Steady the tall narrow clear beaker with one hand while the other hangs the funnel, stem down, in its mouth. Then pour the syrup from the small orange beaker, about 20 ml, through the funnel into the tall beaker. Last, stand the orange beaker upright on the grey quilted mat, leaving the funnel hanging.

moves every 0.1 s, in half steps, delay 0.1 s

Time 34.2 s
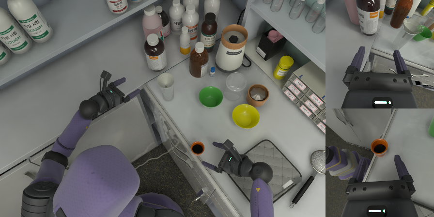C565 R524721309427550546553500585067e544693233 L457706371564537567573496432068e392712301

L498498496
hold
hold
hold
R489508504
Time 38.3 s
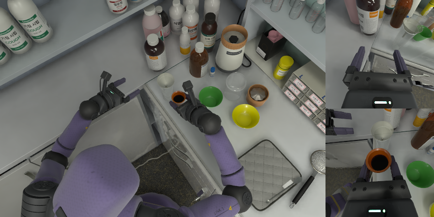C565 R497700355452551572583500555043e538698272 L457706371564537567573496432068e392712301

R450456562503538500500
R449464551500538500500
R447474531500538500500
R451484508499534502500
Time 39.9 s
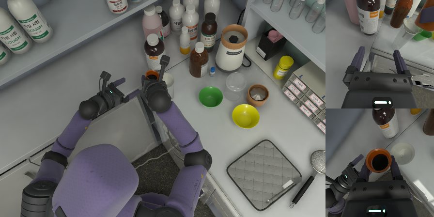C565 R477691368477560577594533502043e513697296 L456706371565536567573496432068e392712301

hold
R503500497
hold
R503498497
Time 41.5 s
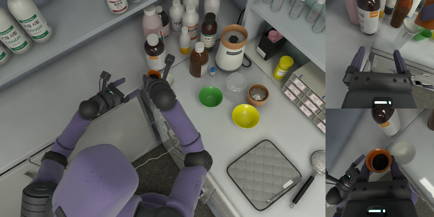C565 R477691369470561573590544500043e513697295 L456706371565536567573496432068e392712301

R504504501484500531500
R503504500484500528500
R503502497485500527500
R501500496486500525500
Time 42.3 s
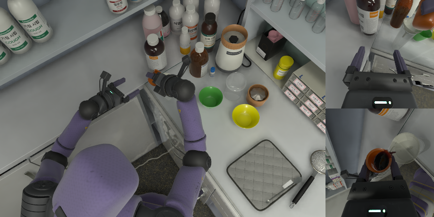C565 R478693369444558559564576486043e512698296 L456706371565536567573496432068e392712301

R501496496489500522500
R503496497488500524500
R503496497488500524500
R501494498488500524500
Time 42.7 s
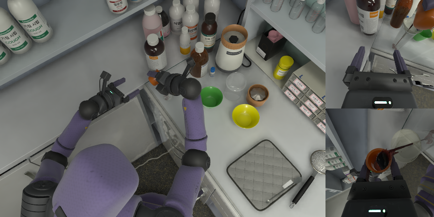C565 R479693369434552554549584479043e511698296 L456706371565536567573496432068e392712301

R501494498488500524500
R501492496488500524500
R503492497488500524500e488494508
R504492498488500524500
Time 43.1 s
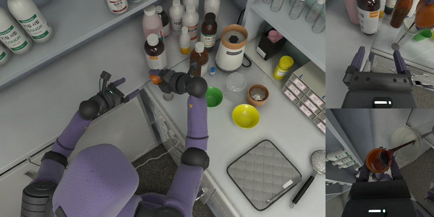C565 R479691370425544549533590470043e511697296 L456706371565536567573496432068e392712301

R501492498488500524500
R503492497488502521500
R504490498488500521500
R504490498488500524500
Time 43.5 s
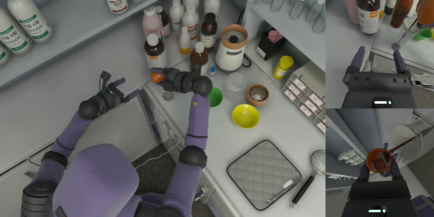C565 R480690370418535546517591461043e509697297 L456706371565536567573496432068e392712301

R504492498488500524500
R504494498490500521500
R503494497493500515500
R503496497494500510500
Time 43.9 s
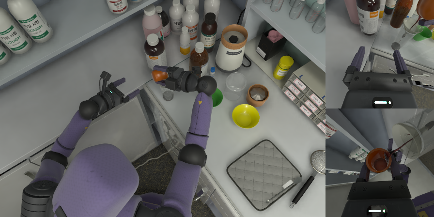C565 R481689371413524543502588453043e509695298 L456706371565536567573496432068e392712301

R501496496496500507500
R500496497498500506500
R500498497498500506500
R501498496498502506500
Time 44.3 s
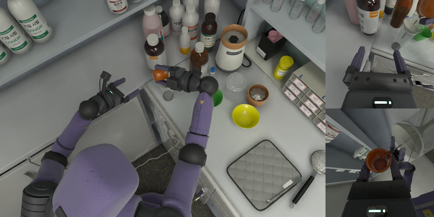C565 R481688371411520542496587450043e509695299 L456706371565536567573496432068e391712301

R501496496498502506500
R501496496498500506500
R500498494496500505500
R500498494497500503500
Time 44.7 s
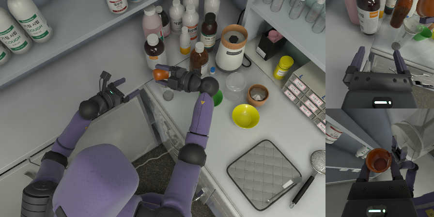C565 R482688371411517542491585448043e509695299 L456706371565536567573496432068e392712301

R501496496499500504500
R501496496498500506500
R501498496498500506500
hold
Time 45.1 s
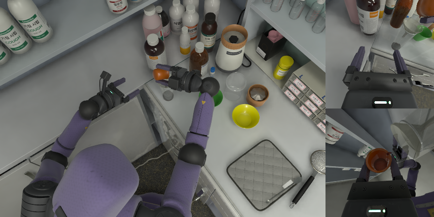C565 R482688371410514542489584446043e509695299 L456706371565536567573496432068e392712301

R498496496497500503500
R498496496
hold
hold
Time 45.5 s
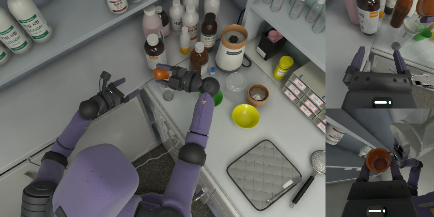C565 R482688371410513541487582445043e509695299 L456706371565536567573496432068e392712301

hold
hold
hold
hold
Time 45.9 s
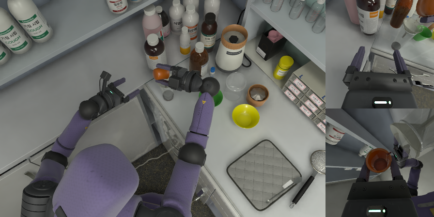C565 R482688371410513541487582445043e509695299 L456706371565536567573496432068e392712301

hold
R500498494
hold
hold
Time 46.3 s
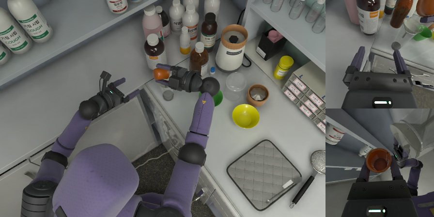C565 R482688371410513541487582445043e509695299 L456706371565536567573496432068e392712301

hold
hold
R498498493
hold
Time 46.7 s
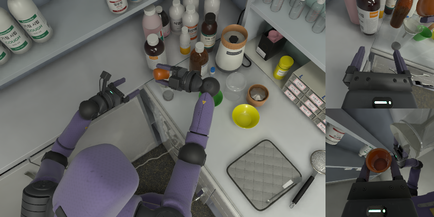C565 R482688371410513541487582445043e509695299 L456706371565536567573496432068e392712301

hold
hold
hold
hold
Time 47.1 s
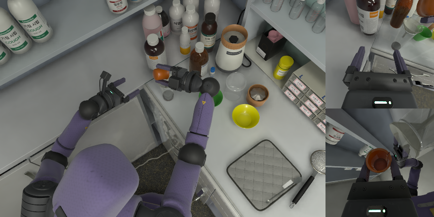C565 R482688371410513541487582445043e509695299 L456706371565536567573496432068e392712301

hold
hold
R497500495505500491500
R494502492510500482500
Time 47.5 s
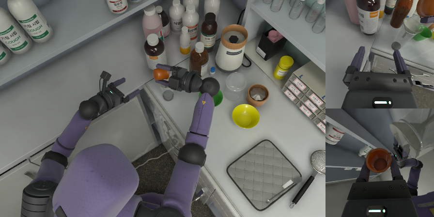C565 R482688371410513541487582445043e509695299 L456706371565536567573496432068e392712301

R492502491514500475500
R492504491517500470500
R491506492517500467500
R492508494517500467500
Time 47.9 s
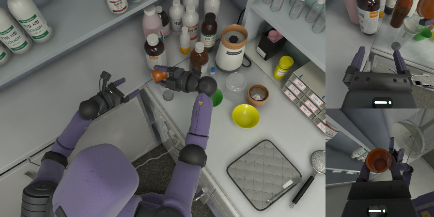C565 R481689370413525543502589454043e509696298 L456706371565536567573496432068e391712301

R495508493517500467500
R496506492517500467500
R495506493517500467500
R495508493517498467500e494500500
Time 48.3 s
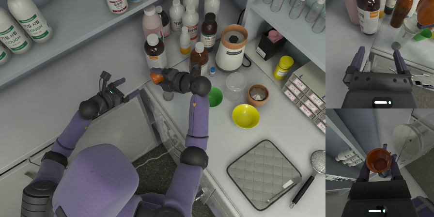C565 R479691370422540548525590465043e510697297 L456706371565536567573496432068e392712301

R497506495517498467500
R497504495519500469500
R498504496519500469500
R498502496517500467500
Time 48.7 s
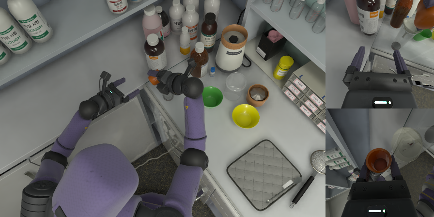C565 R478692369433551554548585478043e510698296 L456706371565536567573496432068e392712301

R497496495517500467500
R497494495517500467500
R496490492517500467500
R499488489517498470500
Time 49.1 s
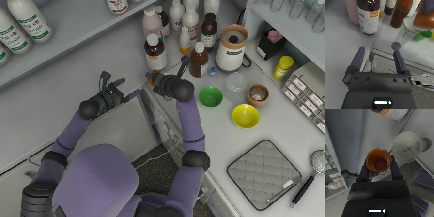C565 R478692369447559561568573488043e512698296 L456706371565536567573496432068e392712301

R514490478518494473500
R533496465515488476500
R555504450512482479500
R576512438513476482500
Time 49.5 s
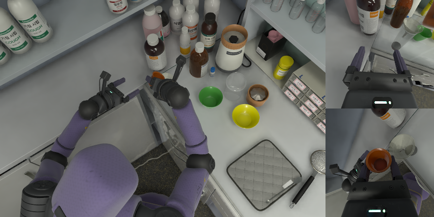C565 R481691365457561567582557500043e516699293 L456706371565536567573496432068e392712301

R582514434513472485500
R584514432510472485500e553514435
R582514431510474485500
R582516431511474483500
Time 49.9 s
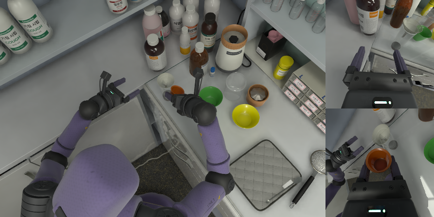C565 R498694351453560564587545521043e530702279 L457706371565536567573496432068e391712301

R584516432511476483500
R581518435510484485500
R579524438509498486500e517508428
R578528442509514486500e504518424
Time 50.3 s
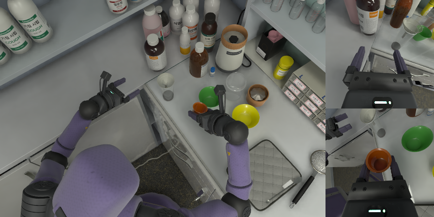C565 R516697337450561562587532539043e539702262 L457706371565536567573496432068e392712301

R576532447509524486500e494522424
R575536448510530485500e483528428
R575536448510534488500
R575534448510536488500
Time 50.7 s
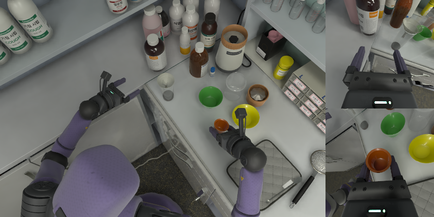C565 R533704325467560573594519527043e537707245 L457706371565536567573496432068e392712301

R575534448509536486500
R576536447509536486500
R578536445509536486500
R575536446509534486500
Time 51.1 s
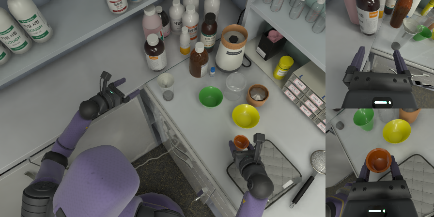C565 R550712314492556583600509503043e529713233 L457706371565536567573496432068e392712301

R563542454508530488500
R549546463506524492500
R529548475504516495500
R513546488503508497500
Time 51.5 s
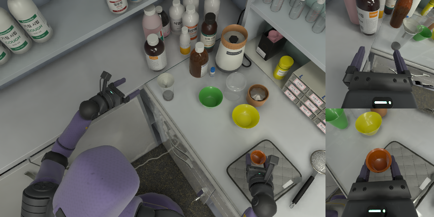C565 R564721305515550585598501483043e520718227 L457706371565536567573496432068e392712301

R502534494
R498522496
R498510499
R498502499
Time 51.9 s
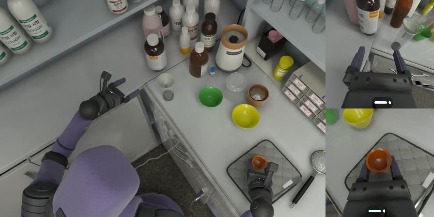C565 R566729303518549585598500479043e516720227 L457706371565537567573496432068e392712301

hold
hold
hold
hold
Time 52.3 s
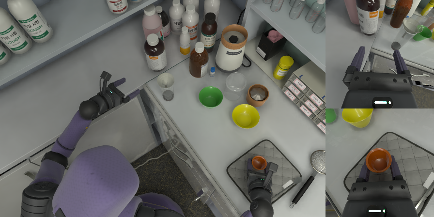C565 R566729303518549585598500479043e516720227 L457706371565536567573496432068e392712301

hold
hold
R498500499500500500525
hold
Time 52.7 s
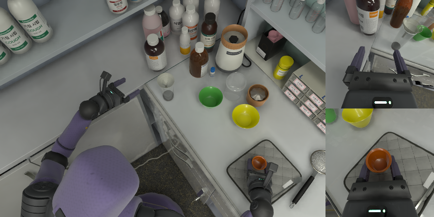C565 R566729303518549585598500479043e516720227 L457706371565536567573496432068e392712301

R498498499
hold
hold
R495492490
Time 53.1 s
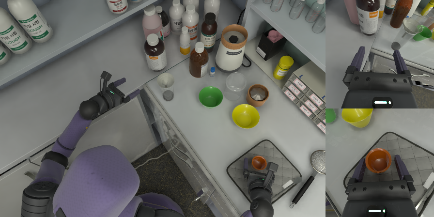C565 R566729303518549585598500479068e516720227 L457706371565536567573496432068e392712301

R494482479
R492472469e495496488
R490462463
R490452465
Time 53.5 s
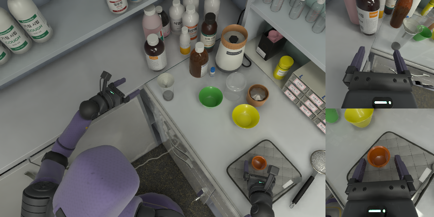C565 R565726299518549585598500479068e515719224 L457706371565536567573496432068e392712301

R494438474
R497436485 L498498499
R497442495
R497460497
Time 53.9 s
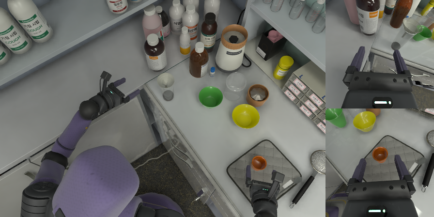C565 R564714294518549585598500479068e517716220 L457706371565536567573496432068e392712301

R497482497
R498494499
hold
hold
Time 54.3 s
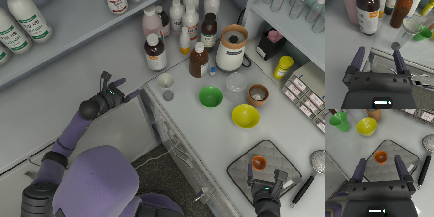C565 R564709294518549585598500479068e520714220 L457706371565536567573496432068e392712301

hold
hold
R496498502
hold
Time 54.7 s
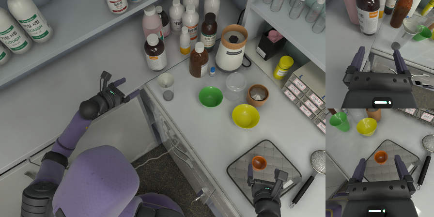C565 R564709294518549585598500479068e520714220 L457706371565536567573496432068e392712301

hold
hold
hold
hold
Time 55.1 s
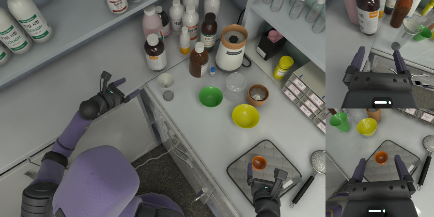C565 R564709294518549585598500479068e520714221 L457706371565536567573496432068e392712301

hold
hold
hold
hold
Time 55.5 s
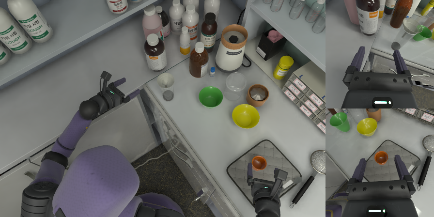C565 R564709294518549585598500479068e520714221 L457706371565536567573496432068e392712301

hold
hold
hold
hold
